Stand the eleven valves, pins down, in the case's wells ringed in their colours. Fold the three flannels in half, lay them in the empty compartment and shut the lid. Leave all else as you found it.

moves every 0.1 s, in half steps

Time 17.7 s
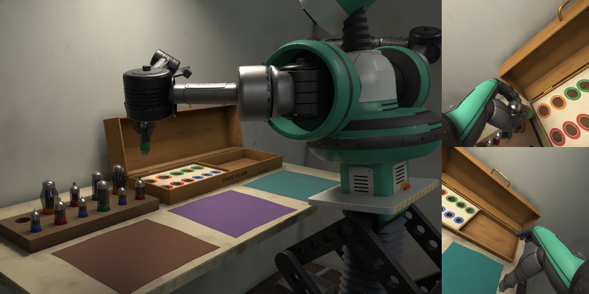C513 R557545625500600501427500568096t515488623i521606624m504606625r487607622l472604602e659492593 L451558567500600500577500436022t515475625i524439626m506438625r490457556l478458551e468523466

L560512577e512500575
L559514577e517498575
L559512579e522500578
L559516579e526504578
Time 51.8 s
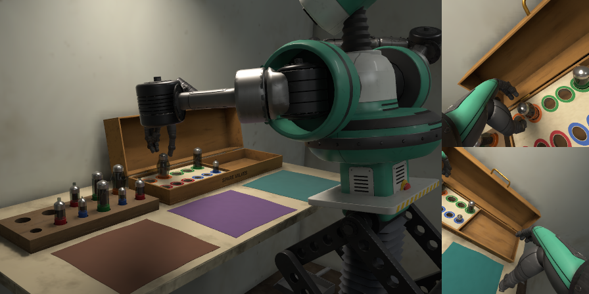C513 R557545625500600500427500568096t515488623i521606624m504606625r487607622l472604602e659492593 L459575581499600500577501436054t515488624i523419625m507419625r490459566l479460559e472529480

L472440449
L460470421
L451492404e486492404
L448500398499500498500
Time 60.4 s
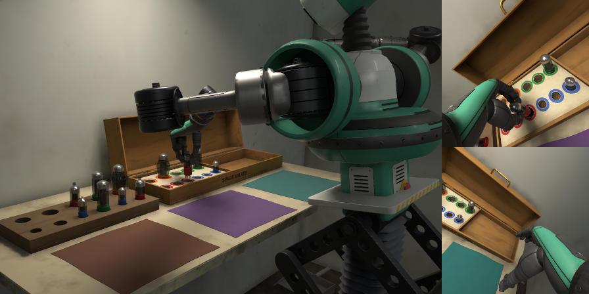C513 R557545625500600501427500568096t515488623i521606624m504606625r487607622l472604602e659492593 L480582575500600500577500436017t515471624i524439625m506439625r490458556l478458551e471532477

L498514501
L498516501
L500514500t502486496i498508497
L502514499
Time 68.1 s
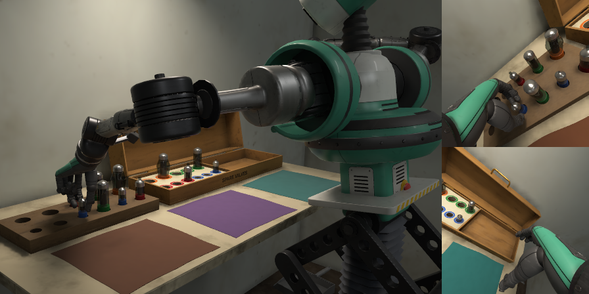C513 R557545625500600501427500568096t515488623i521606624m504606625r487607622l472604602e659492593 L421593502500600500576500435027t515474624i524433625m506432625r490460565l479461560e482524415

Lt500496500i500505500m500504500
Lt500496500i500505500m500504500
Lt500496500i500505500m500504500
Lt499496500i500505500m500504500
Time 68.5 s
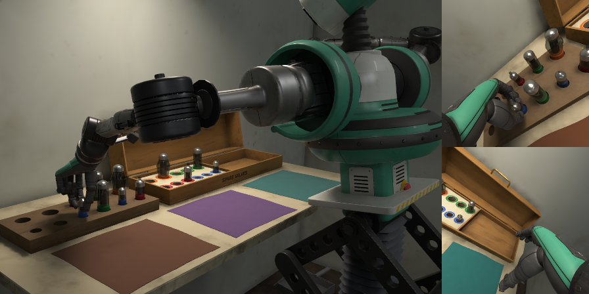C513 R557545625500600501427500568096t515488623i521606624m504606625r487607622l472604602e659492593 L421593502500600500576500435017t515469624i524439625m506437625r490460565l479461560e482524415

Lt499496500i500505500m500504500
Lt500501500i500501500m500504500
Lt500498499i500502499m499500500
Lt501492498i499503499m500501499l500500499
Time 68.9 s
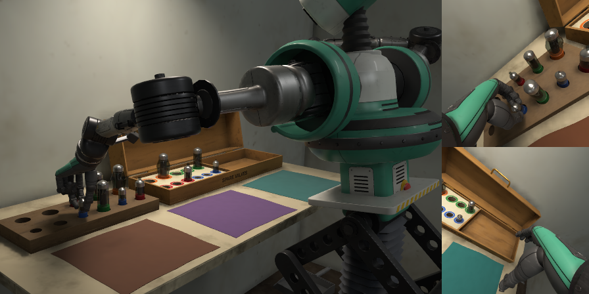C513 R557545625500600501427500568096t515488623i521606624m504606625r487607622l472604602e659492593 L421593502500600500576500435015t515470624i524441625m506439625r490460565l479461560e482524415

Lt501486496i499506498m500503498r500500497l500500497
Lt502486496m500505498l501500497
Li499507498m500506498r500500497
Lr500500497l501499497
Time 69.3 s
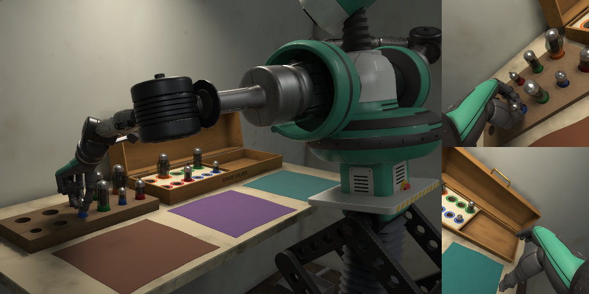C513 R557545625500600501427500568096t515488623i521606624m504606625r487607622l472604602e659492593 L421593502500600500576500435012t515467624i524441626m506439625r490460562l479461556e482524415

hold
L500496500r500500497l500500498
L500486500r500499497l500500498
L500474500
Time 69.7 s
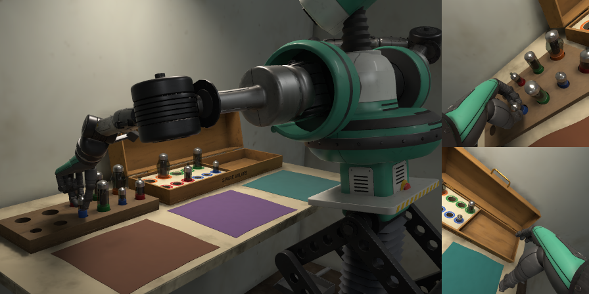C513 R557545625500600501427500568096t515488623i521606624m504606625r487607622l472604602e659492593 L421591502500600500576500435012t515467624i524441626m506440625r490460558l479460553e483524415

L500462500
L500452500i498507497m499506497r499499498l500499498
L500434500
L503420503r500499499
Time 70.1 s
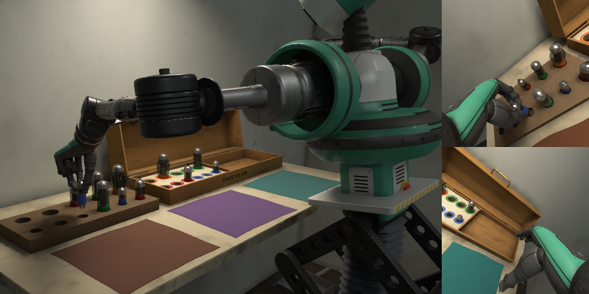C513 R557545625500600501427500568096t515488623i521606624m504606625r487607622l472604602e659492593 L421580502500600500576500435012t515467624i524441625m506440625r490459556l478459551e483522413

L513412516t502487496r500498499l500499499
L526416535500498500500
L545444561e480496524
L561476578e474496535
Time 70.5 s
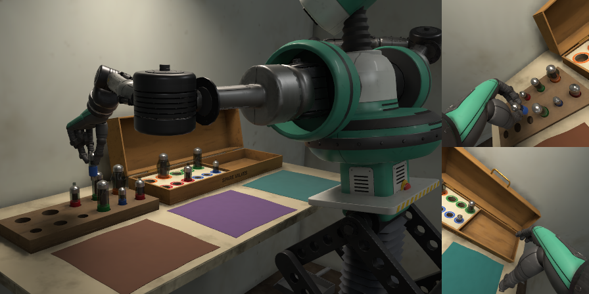C513 R557545625500600501427500568096t515488623i521606624m504606625r487607622l472604602e659492593 L429566511500600500577500436012t515467624i524441625m506440625r490457556l478458551e482521415

L567494587e469502545
L567500587
L569500586
L570498588
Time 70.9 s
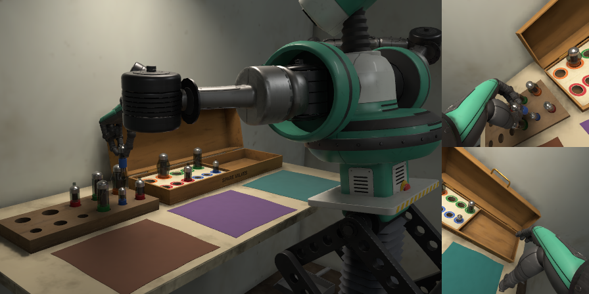C513 R557545625500600501427500568096t515488623i521606624m504606625r487607622l472604602e659493593 L443565529500600500577500436012t515467624i524441625m506440625r490457556l478458551e475522426

L570500588
L569500586
L569500586502502499500
L569500586
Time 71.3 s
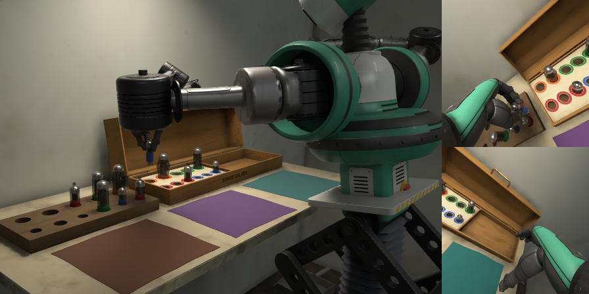C513 R557545625500600501427500568096t515488623i521606624m504606625r487607622l472604602e659493593 L458566547500600500576500435012t515467624i524441625m506440625r490457556l478458551e470524443

L569500586e488500594
L569498586
L567498587
L569502586
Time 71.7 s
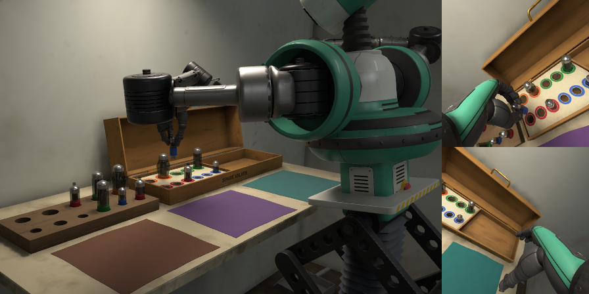C513 R557545625500600501427500568096t515488623i521606624m504606625r487607622l472604602e659492593 L472566565500600500576500435012t515467624i524441625m506440625r490457556l478458551e468525463

L569500586t501487496e514498600
L569498586e520494600
L568498584e529496599
L567506582e535502594
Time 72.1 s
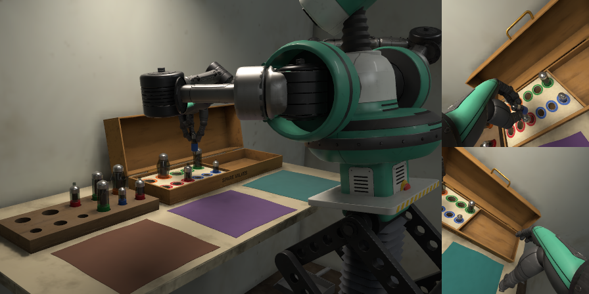C513 R557545625500600501427500568096t515488623i521606624m504606625r487607622l472604602e659493593 L487566582500600499576500435012t514467624i524441625m506440625r490457556l478458551e473524484

L557526569
L544550553
L523566529
L508570510
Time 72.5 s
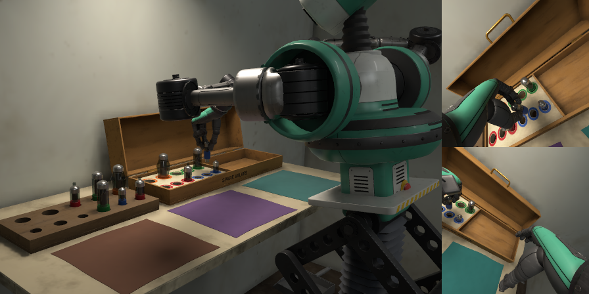C513 R557545625500600501427500568096t515488623i521606624m504606625r487607622l472604602e659492593 L495576592500600499576500435012t514467624i524441625m506440625r490457556l478458551e479528497

L500556500
L501538497
hold
L501506497
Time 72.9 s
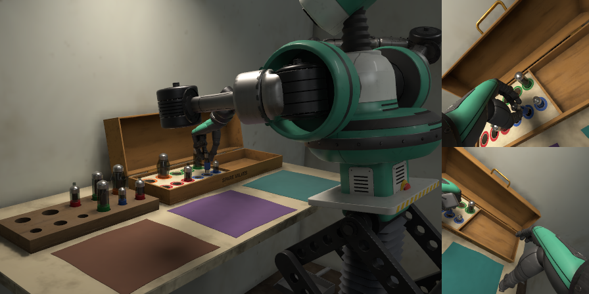C513 R557545625500600501427500568096t515488623i521606624m504606625r487607622l472604602e659493593 L495583592500600500576500435012t514467624i524441625m506440625r490457556l478458551e480533497

hold
hold
L498506501501500502500e500496500
L498512501e500498500
L500514500503500501500
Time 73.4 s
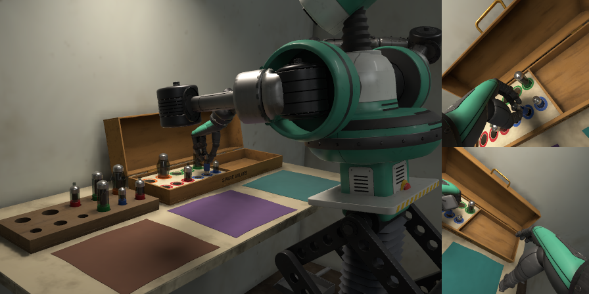C513 R557545625500600501427500568096t515488623i521606624m504606625r487607622l472604602e659492593 L494585592499600500576501435012t514467624i524441625m506440625r490457556l478458551e480532496

L499514498
L499514498
L499514498
L502516499
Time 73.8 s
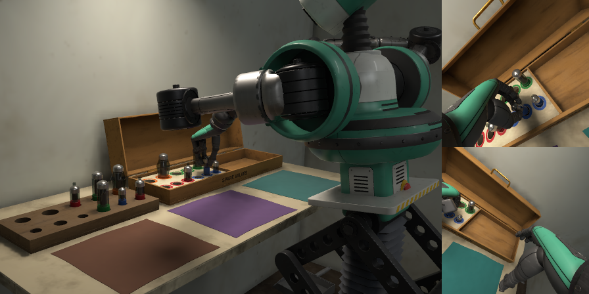C513 R557545625500600501427500568096t515488623i521606624m504606625r487607622l472604602e659492593 L494588592499600501576502435012t514467624i524441625m506440625r490457556l478458551e480534496

L500514500
L500514500
L500514500
L500514500
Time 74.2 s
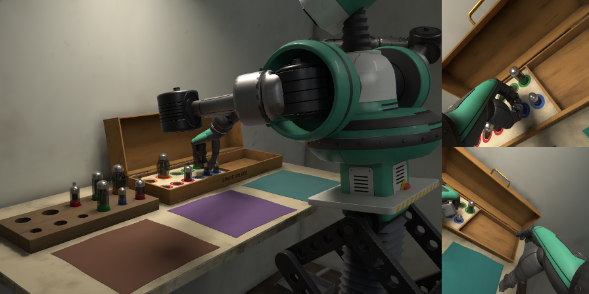C513 R557545625500600501427500568096t515488623i521606624m504606625r487607622l472604602e659492593 L494591592499600501576502436012t514467624i524441625m506440625r490457556l478458551e480536496

L500510500
L502506499
hold
hold
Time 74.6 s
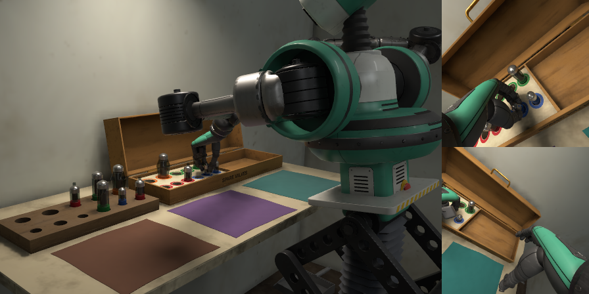C513 R557545625500600501427500568096t515488623i521606624m504606625r487607622l472604602e659492593 L494593592499600501576502436012t514467624i524441625m506440625r490457556l478458551e481537496

hold
Lt500493498i499504499m500503499
Lt501500500i500501500m500501500
Lt500501500i500499500m500499500
Lt500501500i500498500m500498500
Lt500502500i500497500m500497500
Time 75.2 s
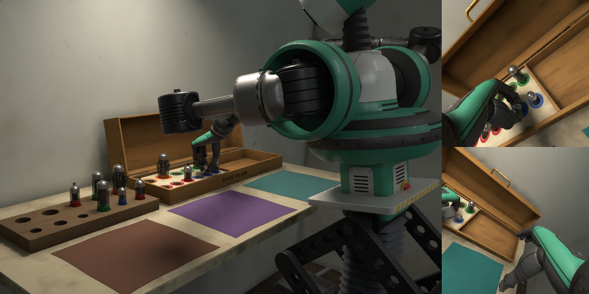C513 R557545625500600501427500568096t515488623i521606624m504606625r487607622l472604602e659492593 L494593592499600501576502436015t514469624i524440625m506438625r490457556l478458551e481537496

Lt500502500i500497500m500497500
Lt500508500i500491500m500492500r500501504l500501503
Li500491500m500492500
Lt501506500i500493500r500502507l501502506
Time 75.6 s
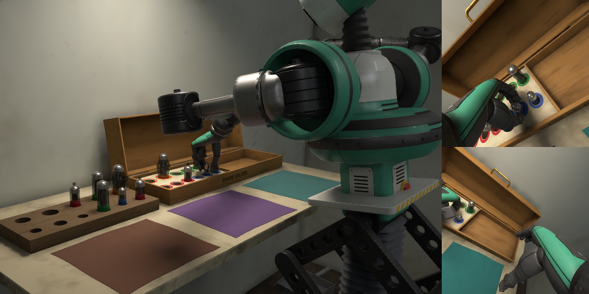C513 R557545625500600501427500568096t515488623i521606624m504606625r487607622l472604602e659492593 L494593592499600501576502436030t514476624i524432625m506431625r490458559l478459553e481537496

Ll500501504
Lm501499500r500500503l500500503
Li500499500r500500502l500500502
Lr500500502
hold
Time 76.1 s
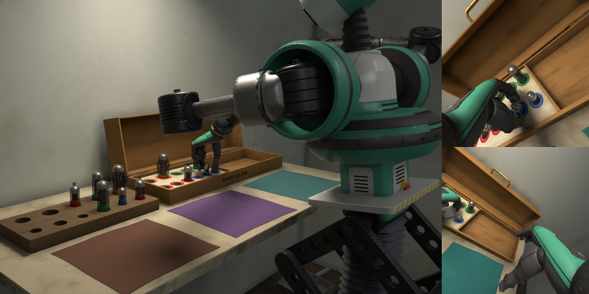C513 R557545625500600501427500568096t515488623i521606624m504606625r487607622l472604602e659492593 L494593592499600501576502436035t515478624i524428625m507428625r490459565l478461558e481537496

Lr500500502l501500501
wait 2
L500484500t500506500i500494500m500494500l500500501
L500468500t500507500m500493500
L498444501498500501500e494470502
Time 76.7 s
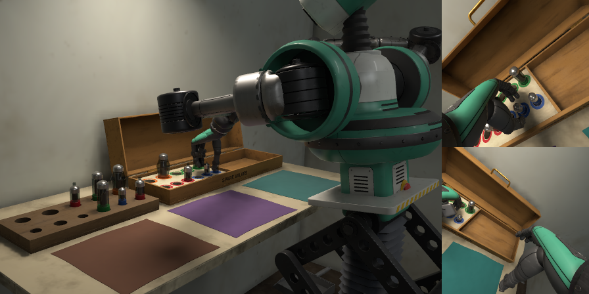C513 R557545625500600501427500568096t515488623i521606624m504606625r487607622l472604602e659492593 L494590592499600501576502435044t515482624i524424625m507424625r490459566l479461560e480535496

L497428499497500499500e493462503
L496416495e493462499
L490418487499500498500e489466489
L469438463e476472463
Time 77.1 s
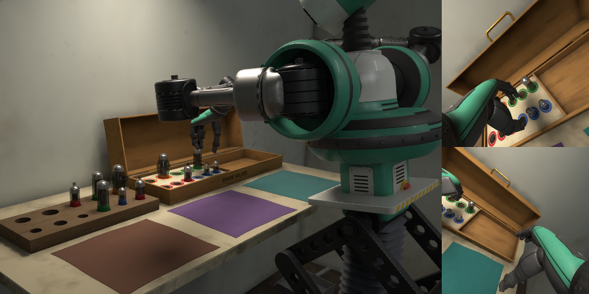C513 R557545625500600501427500568096t515488623i521606624m504606625r487607622l472604602e659492593 L493573591499600500576501435048t515485624i524422625m507421625r490459566l479461560e478528495

L449468437e466486434
L434486419e464496413
L431494414e469498405
L432502411e474500402
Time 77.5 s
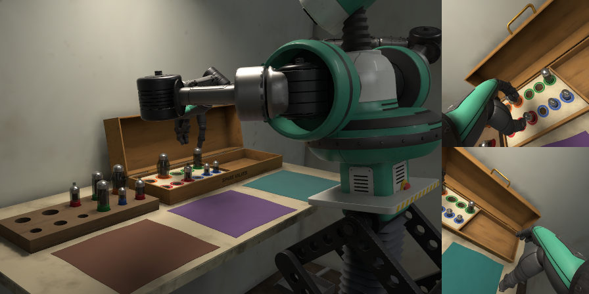C513 R557545625500600500427500568096t515488623i521606624m504606625r487607622l472604602e659492593 L481569576500600501576501435048t515485624i524422625m507421625r490459566l479461560e471526478

L431500414e481498399
L432500416e489496403
L432498416
L431500414
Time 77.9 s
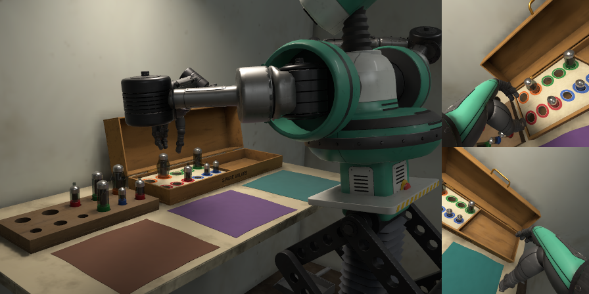C513 R557545625500600500427500568096t515488623i521606624m504606625r487607622l472604602e659492593 L467569558500600501576501435048t515485624i524422625m507421625r490459566l479461560e468525457

L430498412
L433500413
L431500414498498501500
L431500414
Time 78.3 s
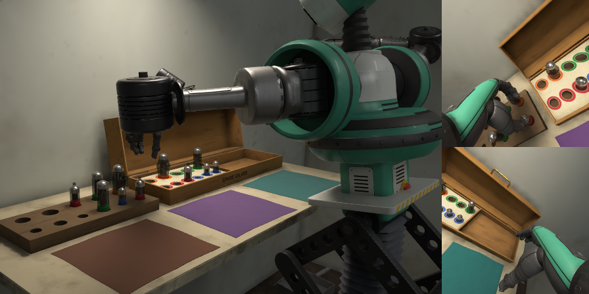C513 R557545625500600500427500568096t515488623i521606624m504606625r487607622l472604602e659492593 L452569540500600500576500436048t515485624i524422625m507421625r490459566l479461560e471525438

L431500414
L431500414
L434502415
L442512425
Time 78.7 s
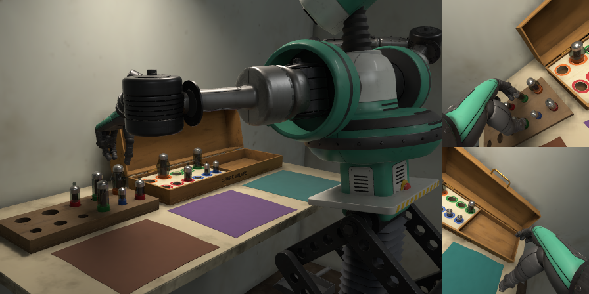C513 R557545625500600500427500568096t515488623i521606624m504606625r487607622l472604602e659492593 L437570522500600500577500436048t515485624i524422625m507421625r490459566l479461560e477523423

L453528440
L471548462
L487562484
L497562497
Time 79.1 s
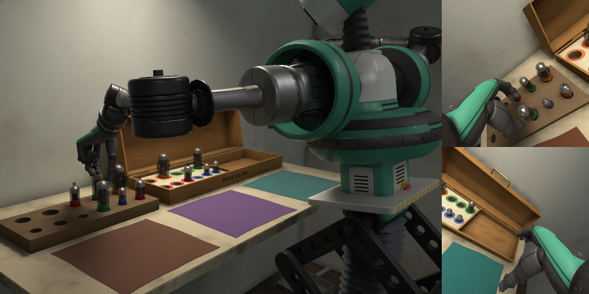C513 R557545625500600501427500568096t515488623i521606624m504606625r487607622l472604602e659492593 L430578514500600500577500436048t515485624i524422625m507421625r490459566l479461560e480523418

L500552500498502501500
L503538501
L503526501500500500500
L502514499
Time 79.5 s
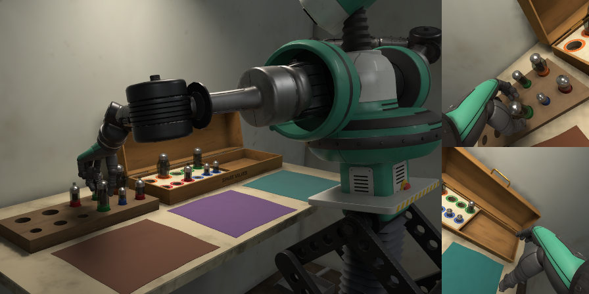C513 R557545625500600501427500568096t515488623i521606624m504606625r487607622l472604602e659492593 L431587514500600500576500435048t515485624i524422625m507421625r490459566l479461560e480525419

hold
hold
hold
Lt500494500i500505500m500505500
hold
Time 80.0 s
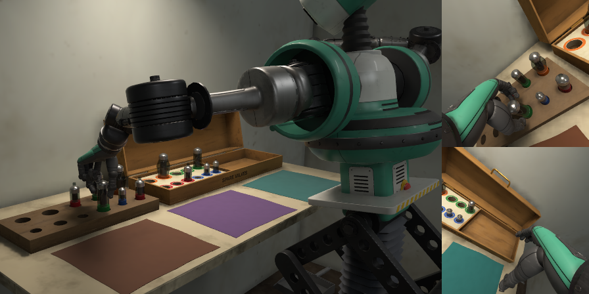C513 R557545625500600501427500568096t515488623i521606624m504606625r487607622l472604602e659492593 L431588514500600500577500436043t515482624i524425625m507424625r490459566l479461560e480525419

Li500505500
Lt500496500i500505500m500504500
Lt500496500i500505500m500504500
Lt500496500i500505500m500504500
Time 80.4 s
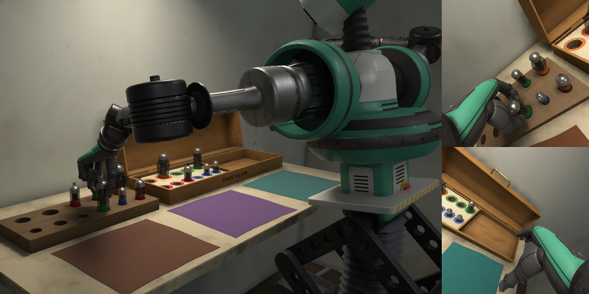C513 R557545625500600501427500568096t515488623i521606624m504606625r487607622l472604602e659492593 L431588514500600500577500436033t515478624i524430625m507429625r490459566l479461560e480525419

Lt500496500i500505500m500504500
Lt500496500i500505500m500504500
Lt500496500i500505500m500504500
Lt499500500i500501500m500504500
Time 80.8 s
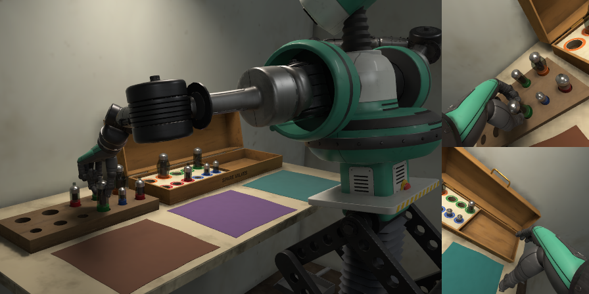C513 R557545625500600501427500568096t515488623i521606624m504606625r487607622l472604602e659492593 L431588514500600500577500436025t515474625i524436626m507434625r490459566l479461560e480525419

Lt500501500m500505501
Lt500495499i499503499m500501500
Lt501488498i499506499m500502499r500500497l500500498
Li499505499l501500497
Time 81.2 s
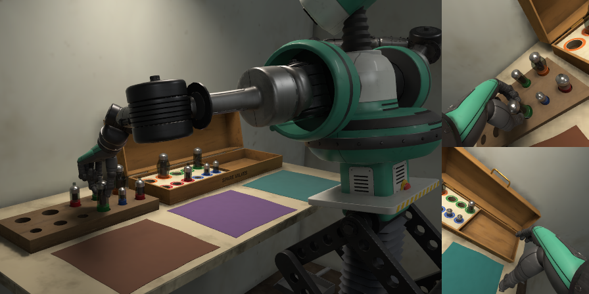C513 R557545625500600501427500568096t515488623i521606624m504606625r487607622l472604602e659492593 L431588514500600500577500436023t515473625i524436626m507434626r490459565l478460559e480525419

Li499506499m499503498r500500497
Lt501490497i499507498m499505498r500500497l501499498
Lr500500497l500500498
Lt501489497r500500497l500500498
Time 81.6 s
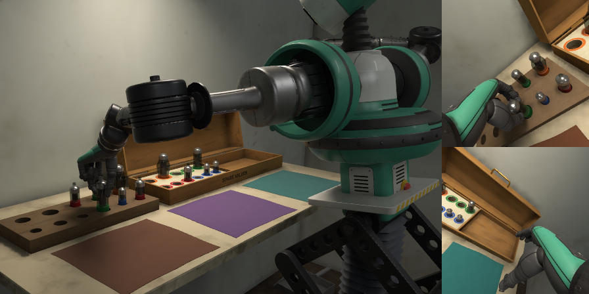C513 R557545625500600501427500568096t515488623i521606624m504606625r487607622l472604602e659492593 L431588514500600500577500436023t515473624i524437626m506435625r490459561l479460556e480525419

Lr500500497l500500498
L500492500t502488497l500499498
L498480501r500499497l500499498
L498468501l500499498
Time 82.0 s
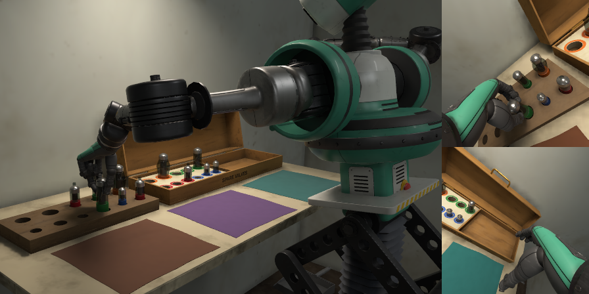C513 R557545625500600501427500568096t515488623i521606624m504606625r487607622l472604602e659492593 L430586514500600500577500436022t515473624i524437626m506435625r490459558l479459553e480525419

L500460500t502487497i499507498m500505498l500499498
L500444500r499499498
L500426500
L504412509r500499499e495480504
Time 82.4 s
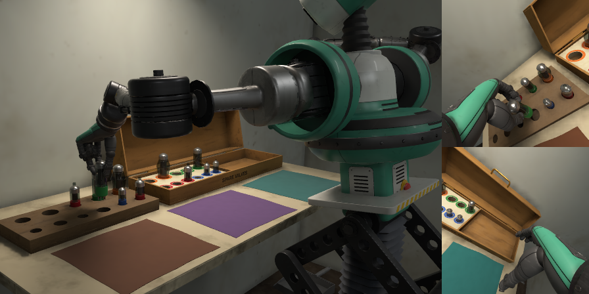C513 R557545625500600501427500568096t515488623i521606624m504606625r487607622l472604602e659492593 L431573514500600500576500436022t515473624i524437626m506435625r490458556l478458551e480523418

L512406523t502486497i498508498r500499500
L522422547
L537456573t502486496
L545482592i499509497m500506498
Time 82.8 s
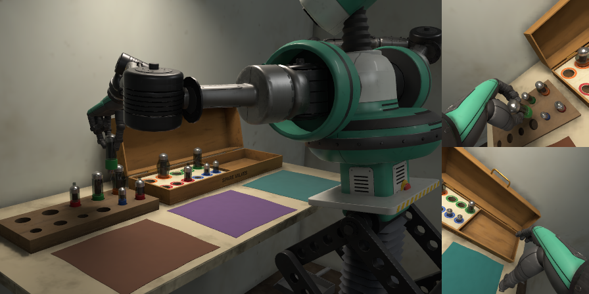C513 R557545625500600501427500568096t515488623i521606624m504606625r487607622l472604602e659492593 L437560525500600500576500435022t515472624i524436626m506435625r490457556l478458551e476521425

L550496598
L550500598
L550500598e475500584
L549500596502500499500e480496591
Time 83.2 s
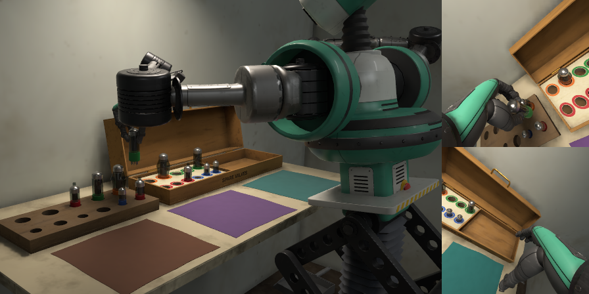C513 R557545625500600501427500568096t515488623i521606624m504606625r487607622l472604602e659492593 L447559546500600499576500435022t515473624i524437626m506435625r490457556l478458551e470522442

L549498596e486498595
L549500596e492500594
L550498598e499498600
L549500596e505498600
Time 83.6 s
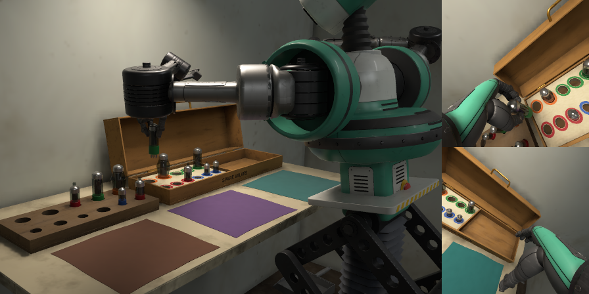C513 R557545625500600501427500568096t515488623i521606624m504606625r487607622l472604602e659492593 L456559563500600500576499436022t515473624i524437626m506435625r490457556l478458551e468521462

L551500596e513500597
L549498596e520498598
L552498598e528496597
L551502596e534496596
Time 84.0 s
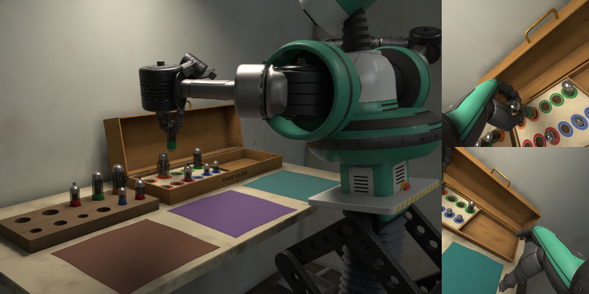C513 R557545625500600501427500568096t515488623i521606624m504606625r487607622l472604602e659492593 L468560586501600499576499435022t515473624i524437626m506435625r490457556l478458551e472521483

L549500596e543496592
L542520584e543506582
L533542564e538516560
L521566539e526528535
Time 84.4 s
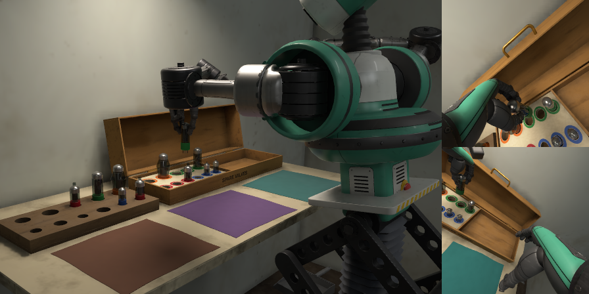C513 R557545625500600501427500568096t515488623i521606624m504606625r487607622l472604602e659492593 L477565602500600499576499436022t515473624i524437626m506435625r490457556l478458551e481522501

L507572517e512532512
L501568502e503532501
L499546498e499522498
L499524498
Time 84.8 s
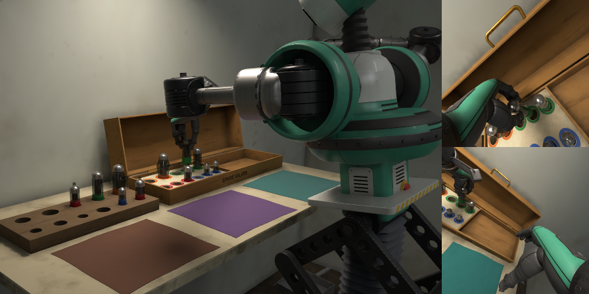C513 R557545625500600501427500568096t515488623i521606624m504606625r487607622l472604602e659493593 L477578604500600500577500436022t515473624i524437625m506435625r490457556l478458551e483527502

L501510497
hold
hold
hold
L502506499502500504500
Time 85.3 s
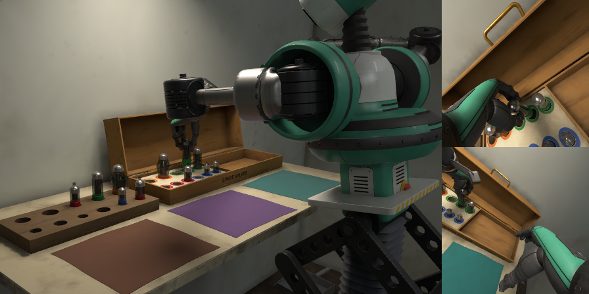C513 R557545625500600501427500568096t515488623i521606624m504606625r487607622l472604602e659493593 L477578603500600500577500436022t515473624i524437626m506435625r490457556l478458551e483528502

L504512500500500506500
L504516500
L502514499
L502514499
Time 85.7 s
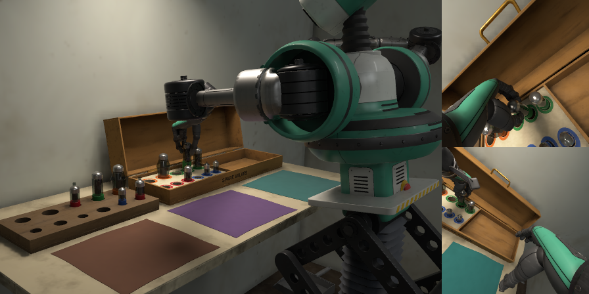C513 R557545625500600500427500568096t515488623i521606624m504606625r487607622l472604602e659493593 L478581603497600500577502436022t515473624i524437625m506435625r490457556l478458551e483530502

L502514499
L500514500
L500514500
L500514500
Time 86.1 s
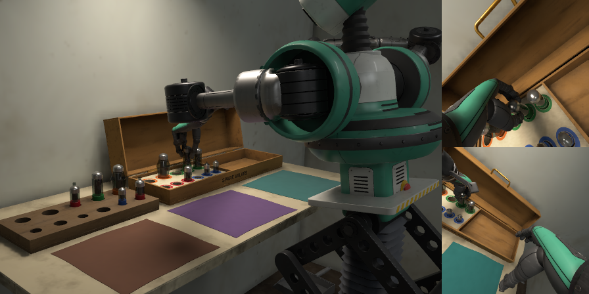C513 R557545625500600501427500568096t515488623i521606624m504606625r487607622l472604602e659493593 L478584603497600500577502436022t515473624i524437625m506435625r490457556l478458551e484531503

L500514500
L500512500
L502512499
hold
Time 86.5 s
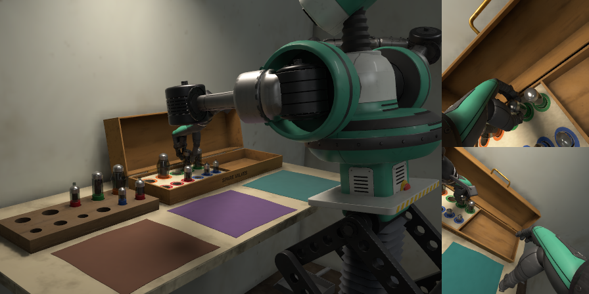C513 R557545625500600501427500568096t515488623i521606624m504606625r487607622l472604602e659493593 L478587604497600500577502436022t515473624i524437625m506435625r490457556l478458551e484532503

hold
hold
Lt502489498i498507498m500504498
Lt501496499i499502499m500501499
Lt500501500i500499500m500499500
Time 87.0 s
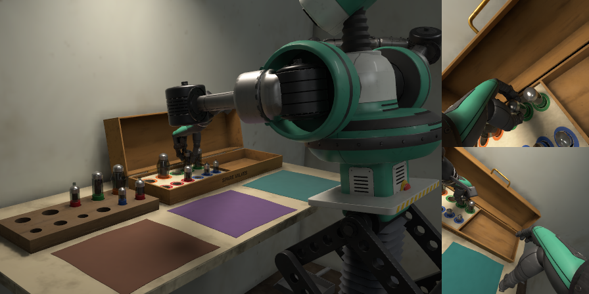C513 R557545625500600501427500568096t515488623i521606624m504606625r487607622l472604602e659493593 L478587603497600500577502436023t515474624i524436625m506435625r490457556l478458551e484533503

Lt500501500m500499500
Lt500502500i500498500m500498500
Lt500502500i500498500m500497500
Lt500505500i500493500m500494500r500501501l500501501
Lt500507500i500489500m500492500r500501504l500500503
